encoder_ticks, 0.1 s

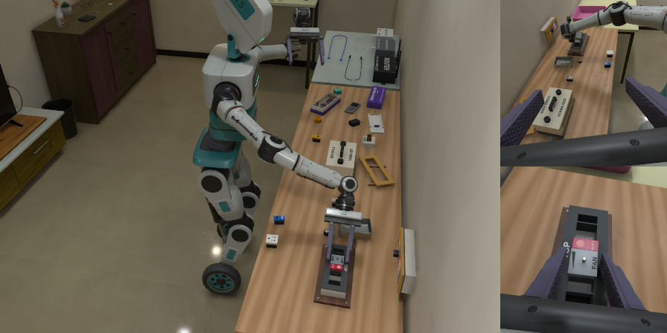R joints 76 48 -100 44 -132 77 106, 526 -692 67, -7 -74 -67, -100 9 0, 53. L joints 68 47 -19 122 -66 84 1, 355 81 450, 14 -85 -51, -98 -20 6, 128. Torso joints 376. Base. Camera 421 -1926 1339, -13 80 -59, 99 15 -2
2911,2594,916,2548,549,2922,3252,53,2823,2585,1832,3442,1301,3003,2063,128,376,0,0,2048

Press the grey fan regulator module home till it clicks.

2922,2605,916,2565,547,2933,3249,53,2823,2586,1832,3442,1301,3003,2063,128,376,0,0,2048
